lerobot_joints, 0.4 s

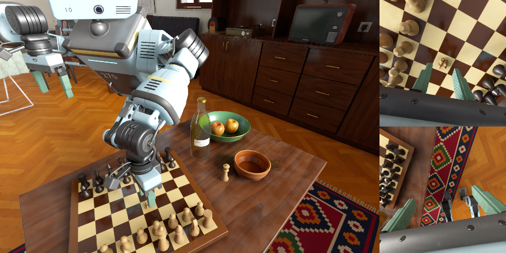R joints 146 1 -85 80 -74 98 -99, 494 70 290, 0 0 -100, 0 -100 0, 110. L joints -28 133 33 73 121 -60 -21, 602 466 66, 0 -1 -100, -50 -87 1, 40. Torso joints 207. Camera 879 707 523, -79 -31 -53, -37 93 0
{"right_j1.pos": 146.1, "right_j2.pos": 0.5, "right_j3.pos": -84.8, "right_j4.pos": 79.7, "right_j5.pos": -73.9, "right_j6.pos": 98.1, "right_j7.pos": -98.9, "right_grip.pos": 100, "left_j1.pos": -27.8, "left_j2.pos": 132.8, "left_j3.pos": 32.9, "left_j4.pos": 72.8, "left_j5.pos": 121.2, "left_j6.pos": -59.7, "left_j7.pos": -21.3, "left_grip.pos": 36, "t1.pos": 206.9}

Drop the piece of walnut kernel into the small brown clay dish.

{"right_j1.pos": 146.1, "right_j2.pos": 0.5, "right_j3.pos": -84.8, "right_j4.pos": 79.7, "right_j5.pos": -73.9, "right_j6.pos": 98.1, "right_j7.pos": -98.9, "right_grip.pos": 100, "left_j1.pos": -31.4, "left_j2.pos": 133.3, "left_j3.pos": 33.4, "left_j4.pos": 71.6, "left_j5.pos": 121.1, "left_j6.pos": -57.0, "left_j7.pos": -21.6, "left_grip.pos": 36, "t1.pos": 206.9}
